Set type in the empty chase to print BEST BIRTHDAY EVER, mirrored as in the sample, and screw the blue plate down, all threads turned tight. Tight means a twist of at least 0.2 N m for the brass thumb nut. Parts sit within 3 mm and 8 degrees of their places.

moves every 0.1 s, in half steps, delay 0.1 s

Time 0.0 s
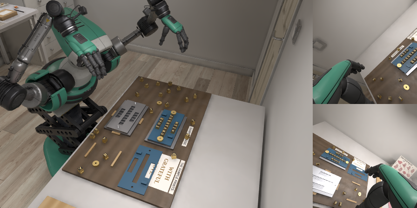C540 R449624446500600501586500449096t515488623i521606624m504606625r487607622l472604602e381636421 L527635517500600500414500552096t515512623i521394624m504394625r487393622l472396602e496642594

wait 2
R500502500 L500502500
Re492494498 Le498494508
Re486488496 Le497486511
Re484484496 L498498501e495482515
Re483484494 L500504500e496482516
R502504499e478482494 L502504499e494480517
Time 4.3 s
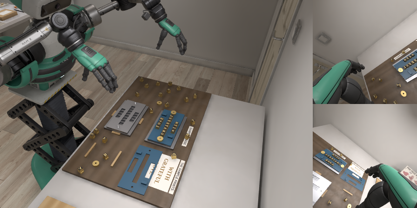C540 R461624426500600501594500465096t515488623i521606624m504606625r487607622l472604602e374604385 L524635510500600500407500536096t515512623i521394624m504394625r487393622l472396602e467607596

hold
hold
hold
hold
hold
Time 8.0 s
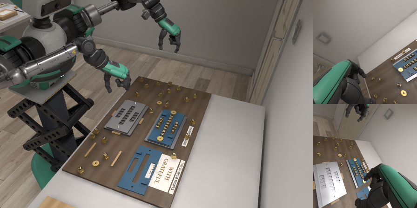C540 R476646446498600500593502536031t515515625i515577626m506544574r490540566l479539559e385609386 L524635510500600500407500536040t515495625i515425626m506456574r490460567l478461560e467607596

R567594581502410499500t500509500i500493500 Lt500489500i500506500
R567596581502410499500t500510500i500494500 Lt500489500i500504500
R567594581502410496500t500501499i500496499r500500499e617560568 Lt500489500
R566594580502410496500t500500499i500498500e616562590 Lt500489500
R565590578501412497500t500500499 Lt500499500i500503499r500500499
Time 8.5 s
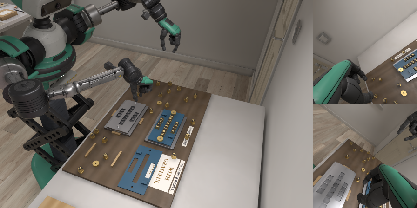C540 R493671467499600499536501593015t515525624i516566625m506544574r490540566l479539559e414621398 L524635510500600500407500536019t515479625i515434626m506457574r490460567l478461560e467607596

R555580570502424499500t500506499i500496499m500500499 Lt500495499i500507498m500500498r500500498l500500499
R546564559501438497500t501510499i501491498m501500497r500500497l500500498 Lt500497500i499500500m499500500r500500499l501500500
R532554539501456497500t500501501i499499500m501500500r500500501l500500501 Lt500496500i500501500m499500500
R519550524499472498500i499501500m500500501r500500501l500500501 Lt500493499i500504499m500500499r500499499l500500499
R511534510499486498500t499497501i499505501 Lt500498500i500498500m500500501r500500501l500500501
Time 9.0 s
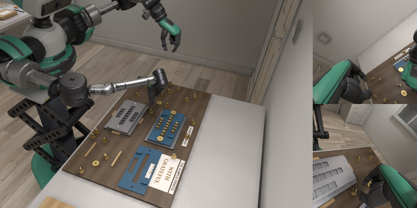C540 R505691482499600500480500598008t515530624i516562625m507544573r490540565l478539559e436635428 L525635511500600500407500536011t515473624i515437625m506457574r490460566l479461559e467607596

hold
Rt500501500 Lm500500501r500500501l500500501
Lt500501500
hold
hold
R495514496500498500500
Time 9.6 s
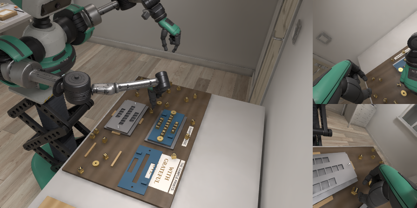C540 R506694483500600500476500597011t515528624i515565625m506544574r490540566l478539560e438637434 L524635511500600500407500536010t515471624i515436625m506456574r490460566l478461560e467607596

R491530493502496499500
R492534495
R496526498
R499518498e501500502
R500512500e502498503
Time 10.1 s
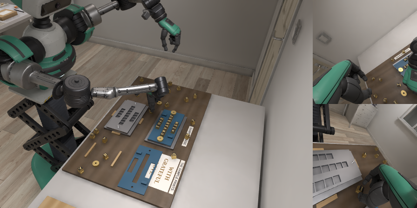C540 R505700482500600500474500597011t515528624i515565625m506544574r490540566l478539560e437640433 L524635510500600500407500536011t515472624i515436625m506456574r490460566l478461560e467607596

hold
hold
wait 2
Rt500503500i500498500
Rt500505500i500496500
Rt500505500i500496500
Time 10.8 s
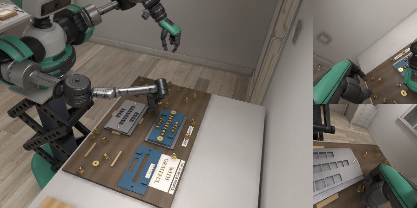C540 R505701482500600500474500597009t515530624i515564625m506544574r490540566l478539560e438640434 L524635511500600500407500536011t515472624i515436625m506456574r490460566l478461560e467607596

Rt500505500i500495500
Rt500505500i500495500
Rt500501500i500499500
Rt501505498i501495498m500500499r500500499l501500499
Rt501510496i502491496m500500497r500500497l501500497
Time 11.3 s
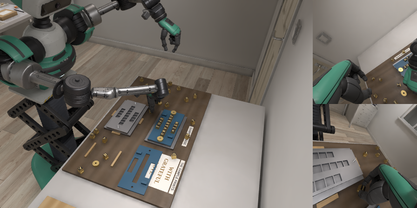C540 R505701482500600500474500597004t515533625i515561626m506544574r490540566l478539560e438640434 L524635511500600500407500536011t515471624i515436625m506456574r490460566l478461560e467607596

R500496500t501512496i502489496 L500502500
R498474501m500500497r500500497 L506512499500506500500
R497450499500498500500m500500497r500500497l501500498 L513528499500512500500
R489440493500492500500m500500497l501500498 L526558496500522500500
R476444486500482500500m500500497r500500497l501500498 L541586494500534500500
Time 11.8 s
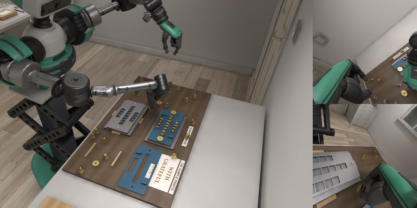C540 R505695482500600500473500596002t515535624i516560625m506544570r490540562l479539556e437638432 L526639510500600500409500542011t515472624i515436625m506456574r490460566l478461560e467609596

R456464473500464500500m500500497r500500497l500500498 L553610492500544500500
R435488457498446501500e486490464 L560624492500550500500e518546487
R414500441499430503500m500500497r500501497l500500498e480492454 L564632490500552500500e521548473
R401500435499420503500e474494448 L564630490497552499500e525554460
R405500438499424503500m500500497l500501498e473496451 L556618493497546499500
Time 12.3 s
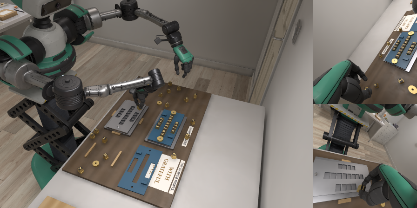C540 R489688471501600500434501575002t515535624i516560625m506544566r490540558l479539553e434634423 L541670508499600501434499576011t515472624i515436625m506456574r490460566l478461560e472620593

R420502447499436503500e476496459 L548600495499540498500
R444514464500456504500m500501498r499501499e483502475 L535584496499528498500
R466522478499472503500 L521566497499518498500
R483518491499486503500r500502499l500501499 L511538498
L503514501499502498500
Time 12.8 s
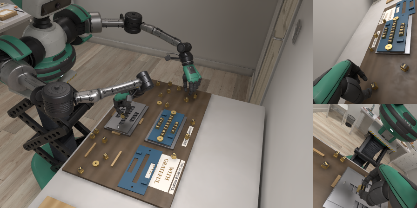C540 R473691461501600500408501540003t515535624i516560625m506545563r490541557l478540551e428634413 L551694507499600500458499591011t515472624i515436625m506456574r490460566l478461560e477633581

hold
hold
hold
hold
R499502498 L499500498
R501504497 L496504498500502500500
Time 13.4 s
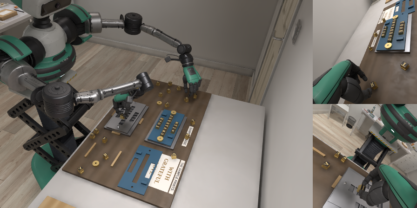C540 R473692461500600500408500539003t515535624i516560625m506545563r490543556l478541551e428634413 L551694507500600500458500591011t515472624i515436625m506456574r490460566l478461560e477634580

R501508497499500498500 L496510498
R502508499 L496510498500502500500
R500508500 L496510498
R500506500 L495510496499502498500
R498506501 L496510498
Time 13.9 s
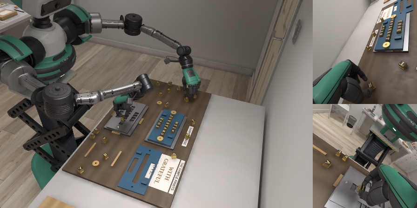C540 R473694460500600500408501539003t515535624i516560625m506545563r490543556l478541551e428635413 L550697506500600500459500591011t515472624i515436625m506456574r490460566l478461560e477635580

R500506500 L497510499
R500508500 L498510501
R500508500 L500512500
R498508501 L500512500
R498508501 L500510500
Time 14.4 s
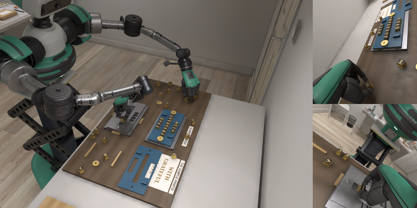C540 R473696460500600500408501539003t515535624i516560625m506545563r490543556l478541551e428636413 L550700506500600500460501591011t515472624i515436625m506456574r490460566l478461560e477637580

R498510501 L500504500
R500508500t502511497 L500502500
R500504500
hold
hold
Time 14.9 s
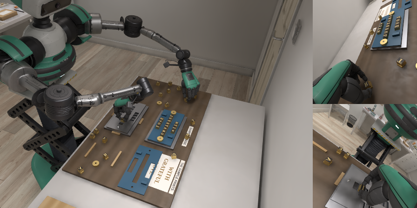C540 R473698460500600500408501539003t516535624i516560625m506545563r490543556l478541551e428637413 L550701506500600500460501591011t515472624i515436625m506456574r490460566l478461560e477637579

Rt502509497i501491497 Lt500499500i500501500
Rt500504499i500496499 Lt500495500i500504500
Rt500499500i500501500
Rt500499500 Lt500496500i500504500
Rt500498500i500502500 Lt500496500i500504500
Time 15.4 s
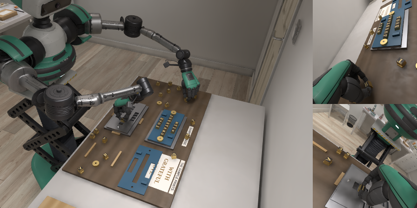C540 R473698460500600500408501539005t516533624i516561625m506545563r490543556l478541551e428637413 L550701506500600500460501591005t515468624i516439625m506457574r490460566l478461560e477637579

Rt500498500i500502500 Lt499500500i500501500
Rt500497500i500503500 Lt500496499i500504499m500500499r500500499l501500499
Rt500497500i500502500m500500502r500499502l500499501 Lt501491497i502508497m500500497r500500497l501500497
Rt500497500m500497504r500497503l501498505 Lt502489496i502510496
Rm500499505r500498506l500499504 Lt501490497m500500497r500500497l501500497
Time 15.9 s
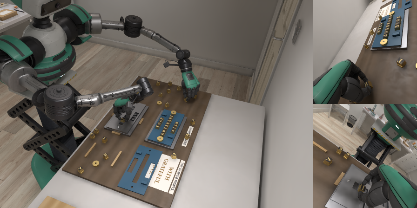C540 R473698460500600500408501539010t515530624i516564625m506545563r490542557l478541551e428637413 L550701506500600500460501591003t515466624i516441625m506456572r490460564l479461558e477637579

Rm500498505r500499504l500499503 L498496501t501489497i501510497m500500497r500500497l501500497
R500486500i499501500m500500507r500500503l500500502 L498478501m500500497r500500497
R499468498m500500505r500500502 L499454498m500500497r500500497l500500498
R495462487500504500500m500501504r500500502l501500502 L491440496500508500500i502511497m500500497r500500497l500500498
R491466468500508500500r500500502 L477440493500518500500
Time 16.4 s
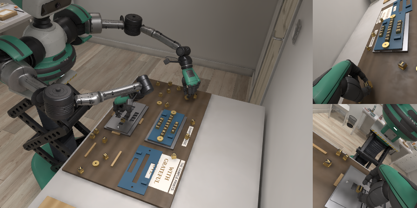C540 R473694460501600500408501539011t515529624i515566625m506543572r490540563l478539556e428636413 L550695506501600500460501592003t515466624i516440625m506456568r490460560l479461554e477636580

R484478433500512500500m500500502r500500502l500500502e463484452 L454460485500538500500m500500497r500499498l500499498
R475490399500518500500r500500502l500500502e445486438 L431484478501556502500e499496503
R471500376501524502500e432494431 L411498471501574502500m500500497r499499498e501504495
R468500368501526502500r500500501l500500501e427496439 L399498467500584500500e504508486
R468500370500524500500e430496448 L392502466501590502500m500499498r499499499l500499499e506510478
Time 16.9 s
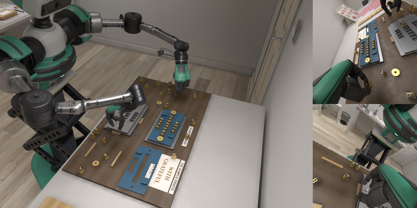C540 R468691436500600500416500554011t515529624i515566625m507543574r491540565l479539559e417633400 L533689501501600500506500600003t515466624i516441626m506456564r490459557l479460552e477634582

R472498377500522500500e436494459 L392498466501592502500e508506467
R477512407500518500500e457502474 L390502467501592502500e509508460
R487522438500512500500 L392500466499590503500t502489497r500498499l500499499e509506455
R493520469498506501500 L392500466501590502500e509504448
R497510490 L392502466501592502500e509504441
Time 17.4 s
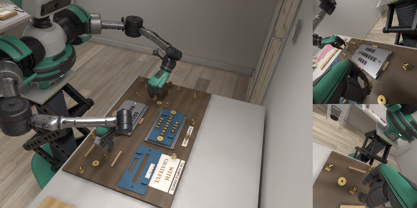C540 R462693411501600501425500567011t515529624i515566625m507543574r491540566l478539559e403633390 L505689492501600499578500563003t515466624i516441626m506455563r490458556l478458551e478635574

L392500466501592502500e508502435
L392500466501590502500e505500430
L400500468501582502500e502500432
L411500471501574502500e498500434
L435510480501554502500
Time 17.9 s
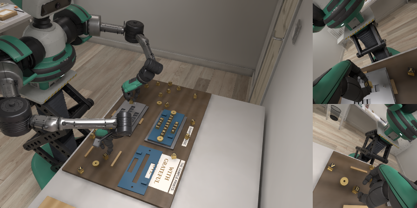C540 R462694411500600500426500567011t515529624i515566625m507543574r491540566l478539559e402633390 L478689483500600499599500489003t516466624i516441626m506455563r490457556l478458550e480636558

L458522488501534502500
L478520494500518500500
L492508498500506500500
L500500500
hold
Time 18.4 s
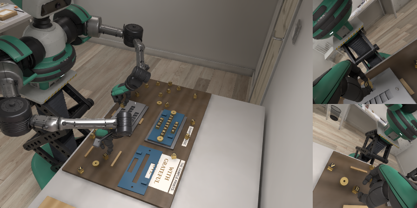C540 R462694411500600500426500567011t515529624i515566625m507543574r491540566l478539559e403633390 L470692480500600499594500466003t516466624i516441626m506455563r490457556l478458550e479637550

hold
R499502498 L500502500
R497506499 L502504499501498502500
R496510498 L502506499499498503500
R496510498 L499506498
R496510498500498500500 L500506500
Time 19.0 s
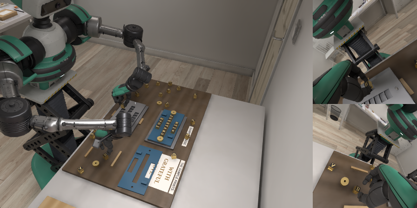C540 R461695411500600500425500567011t515529624i515566625m507543574r491540566l478539559e402634390 L470693480499600499594501467003t516466624i516441626m506455563r490457556l478458550e479638550

R496510498 L500508500
R497512499 L500508500
R500512500 L500508500
R500512500 L500508500
R500510500 L500508500
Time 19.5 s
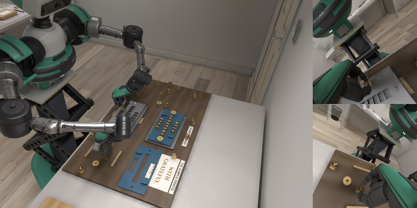C540 R461698410500600500425500566011t515529624i515566625m507543574r491540566l478539559e402635390 L470695480498600499594501467003t516466624i516441626m506455563r490457556l478458550e479639550

R498510501 L498508501
R500508500 L498508501
R500506500 L500510500
L500508500
hold
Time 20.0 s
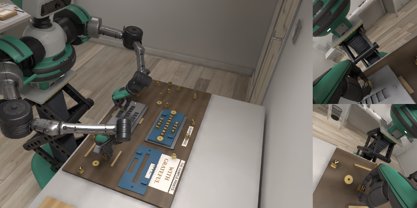C540 R461701410500600500425500566011t515529624i515566625m507543574r491540566l478539559e402636390 L470698480498600499594501467003t516466624i516441626m506455563r490457556l478458550e479640549

hold
Rt499503500i500497500 Lt501493498i500508497
Rt500505500i501495500 Lt500498499i500502499
Lt500501500i500499500
Rt500505500i500495500 Lt500501500i501498500
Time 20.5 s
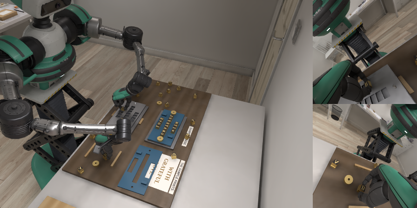C540 R461701410500600500425500566007t515531624i515564625m507543574r491540566l478539559e402636390 L470698480498600499594501467004t516466624i516440625m506455563r490457556l478458550e479641549

Rt500504500i500495500 Lt500502500i500498500
Rt500501500i500499500 Lt500502500i500498500
Rt501505498i501495498m500500499 Lt500504500i499497500
Rt501509497i502491497m500500497r500500497l501500498 Lt500503500i499497500m500500502r500501502l500501501
Rt501511496i502489496 Lm500501507r500502506l501502505
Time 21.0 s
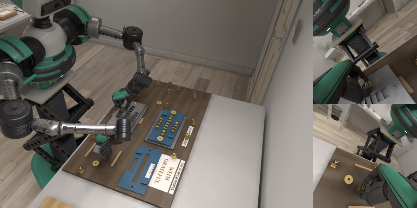C540 R461701410500600500425500566003t515533625i516561626m507543574r491540566l478539559e402636391 L470698480498600499594501467009t515469624i516437625m506455563r490457556l478458550e479641549

Rm500500497l501501497 Lm500501505r500501504l500502504
R498494501t500511496i501489496m500500497r500500497 L500494500m500503505r500503504l501501506
R498472501t501511497m500500497l500500498 L500480500m500502504r500502504
R500448504i501490497m500500497r499500497l500500498 L500466504l501500504
R503438517499496498500 L507464519500508500500l500500502e505476513
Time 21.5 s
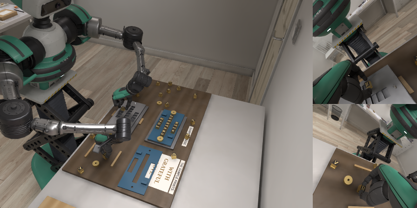C540 R461699410500600500425500566002t515534624i516559625m507543569r491540561l479540556e402636390 L470697480498600499594501467010t515471624i515435626m506458570r490460562l478460557e479640549

R508446537500492500500m500500497r500500497l500501498e512476505 L517472541500520500500m500499502r500500502e507476524
R516466570500486500500e532484516 L533486576500536500500l500500501e508462542
R524488600500480500500e550498529 L546496605500550500500r500499501e507444559
R531498623500476500500m500500497r500501498l500501498e565504543 L550498617500556500500m500499501r500499501e502434566
R531500631501474502500e574504554 L546502612502552499500m500499501e496452565
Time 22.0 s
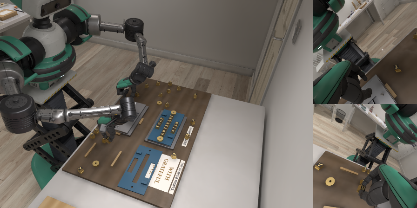C540 R464688424501600500419501558002t515535624i516560625m507543566r491540558l479541553e408632393 L476691495499600499584500445010t515471624i515435626m507458573r490461565l478461559e481631559

R528500625500476500500e572504560 L535514586502540499500e496480551
R525502609500480500500m500501499r499502499e562506558 L523522554502526499500
R517514576502486499500e544508546 L510516524502512499500
R510522545502490499500
R504514519 L500500500
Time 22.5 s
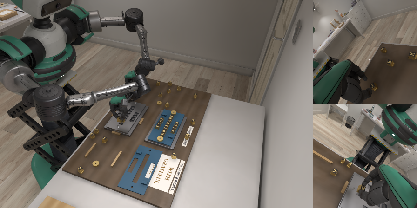C540 R471690454500600500409500541002t515535624i516560625m507544563r490542556l478542551e424633408 L484694514499600499563500422011t515471624i515435626m507457574r490460566l478460560e480625570

hold
R500500500
hold
L500500500
R500504500 L500504500500502500500
R500508500501500502500 L500510500
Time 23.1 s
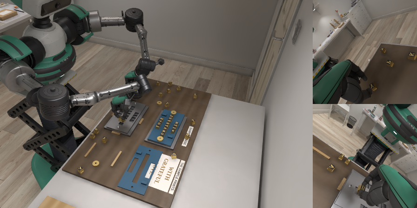C540 R472692456501600500408500539002t515535624i516560625m507544563r490542556l478542551e426634410 L485694514500600500563500422011t515471624i515435626m507457574r490460566l478460560e480625570

R500510500 L500512500500502500500
R500508500 L503510501498502501500
R500508500 L503510501
R500506500 L501510502500502500500
R500506500 L500512500
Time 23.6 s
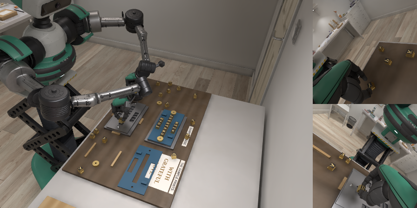C540 R472694456500600501408499539002t515535624i516560625m507544563r490542556l478542551e426635410 L485697514499600499561500421011t515471624i515435626m507457574r490460566l478460560e480627570

R500508500 L500512500
R500510500 L500510500
R500508500 L500510500
R498508501498500501500 L497508499
R498510501 L497506499
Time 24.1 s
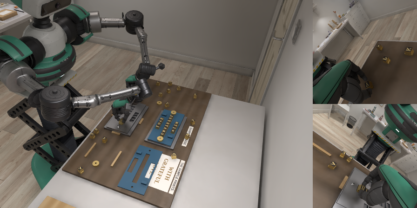C540 R472696456500600501408499539002t515535624i516560625m507544563r490542556l478542551e426636410 L485701515499600499561500420011t515471624i515435626m507457574r490460566l478460560e480628569

R500510500 L500504500
hold
hold
hold
Rt500505498i501494498 L500498500t500495500i500505500
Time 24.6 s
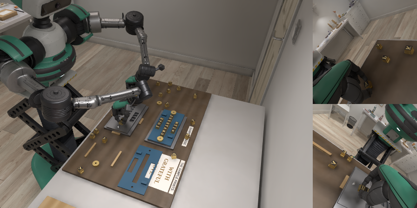C540 R472698456499600500408499539002t515535624i516560625m507544563r490542556l478542551e426637411 L485702514499600499561500420011t515471624i515435626m507457574r490460566l478460560e480629569

Rt500501500i500499500
Rt500499500i500501500 Li501506500
Rt500499500i500502500 Lt500496500i501506500
Rt500498500i500502500 Lt500499500i500502500
Rt500497500i499503500 Lt500495498i500505498r500500499l501500499
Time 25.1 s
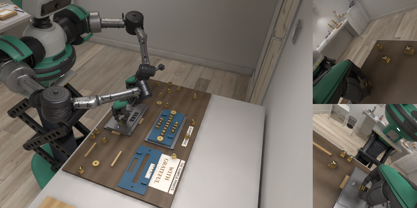C540 R472698456499600500408499539005t515533624i516561626m507544563r490542556l478542551e426637411 L485701514499600499561500420004t515467625i516440626m507457574r490460566l478460560e480629569

Rt500497500i499503500 Lt500490497i501509496m500500497r500500497l501500497
Rt500497500m500498503r500498503l500500502 Lt501488496i502511496
Ri500501500m500499507r500498506l501498505 Lm500500497r500500497
Rm500499507r500498506l500499503 Lm500500497r500500497l500500498
R500490500m500500504r500500503l501498505 L500486500m500500497l500500498
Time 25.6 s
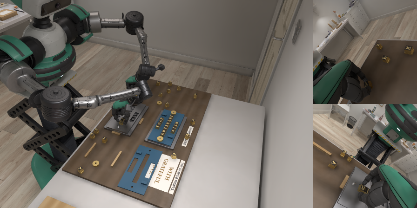C540 R472698456499600500408499539010t515529624i515565626m507543566r490541559l478541553e426637411 L485701514499600499561500420003t515466624i516441625m507457571r490460563l479460557e480629569

R500474500m499500502r500500502l500499504 L500462500m500500497r500500497l500500498
R492464498m499500502r500500502l501499503 L498444492500496500500m500500497r500500497l501499498
R480464493500502500500r500500502l500500502 L495440480500488500500e500460488
R458474483502506499500m500500502r500500502 L493454453500474500500m500500497r500499497l500499498e502458464
R431488473502510499500m500500502r500500502 L489476423500456500500e504484444
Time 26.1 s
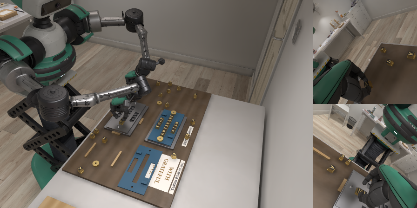C540 R470692456499600500408500540010t515529624i515565626m506543571r490540564l479539559e425635409 L485692513499600499564500423003t515466624i516441625m507456567r490460559l479460554e480624569

R412498466500512500500r500500502e426494430 L487494403500446500500e504510435
R407500464500514500500m500501502e417492435 L486500397500442500500m500499498r499499499l500499498e502516436
R420506471500512500500 L489506414500450500500e499516447
R445520481501508502500 L490520441500464500500e498518464
R470524492501504502500 L495524468497480499500t502489497r500498499
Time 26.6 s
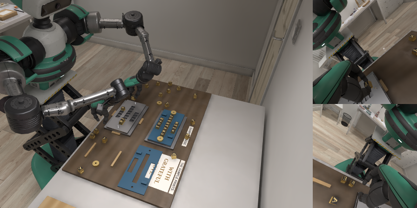C540 R450691447501600500413501549010t515529624i515565626m506543574r490540566l478539559e406633392 L482689490499600500591501458003t515466624i516441625m507455564r490459556l478458551e480624553

R489512497 L500514488497492499500
hold
hold
hold
R500502500 L500500500
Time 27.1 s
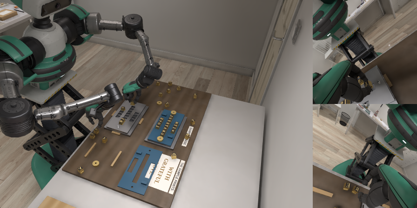C540 R446694446501600500414501551010t515529624i515565626m506543574r490540566l478539559e403634390 L481692485500600499594500466003t516466624i516441625m507455563r490457556l478458551e480626551

R499506498 L500504500500502500500
R498510497 L500506500
R498512497 L500508500500502500500
R498510497 L500508500
R498510497 L500508500
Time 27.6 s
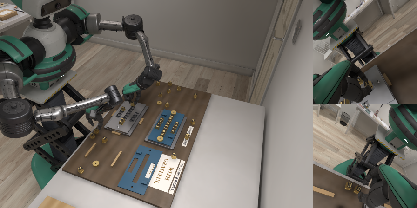C540 R446696446501600500414501551010t515529624i515565626m506543574r490540566l478539559e403635390 L481694485500600499594500465003t516466624i516441625m507455563r490457556l478458551e480627550

R499510498 L500506500
R499512498 L500508500
R500510500 L500508500
R500510500 L498508501
R498510501 L498508501
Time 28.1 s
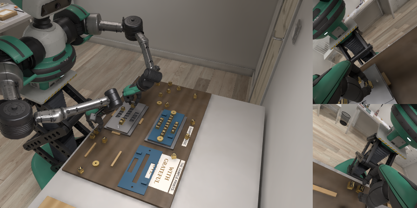C540 R445699445501600500414501551010t515529624i515565626m506543574r490540566l478539559e402636390 L482696485499600499594500465003t516466624i516441625m507455563r490457556l478458551e480628550

R498508501 L500508500
R500506500 L500510500
hold
L500502500
hold
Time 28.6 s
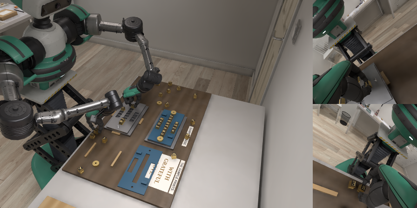C540 R445701445501600500414500551010t515529624i515565626m506543574r490540566l478539559e402637391 L482698485500600499594500465003t516466624i516441625m507455563r490457556l478458551e480629550

hold
Rt500501500i500498500 L498500501t501490497i501510497
Rt500505500i500494500 Lt501496499i501504499
Lt500501500i501500500
Rt500505500i500494500 Lt500501500i500499500
Rt500504500i500499500 Lt500502500i500498500
Rt501503499i501495498 Lt500502500i499498500
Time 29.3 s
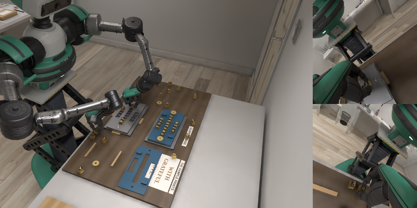C540 R445701445501600500414501551004t515533625i515561626m506543574r490540566l478539559e402637391 L481699485500600499594500465005t516468624i516439626m507455563r490457556l478458551e480629550

Rt501507498i502491497m500500498r500500498l501500498 Lt500503500i499497500
Rt501510496i502486495m500500497r500500497 Li499497500m500500502r500501501l500501501
Rt501511496i502488496m500500497l501500497 Lm500501505r500501502
Rt501512496m500500497r500500497 Lt500501500m500501504r500502506l501502505
R498498501m500500497r500500497l501500498 L500498500i500499500m499501507r500501504l501501504
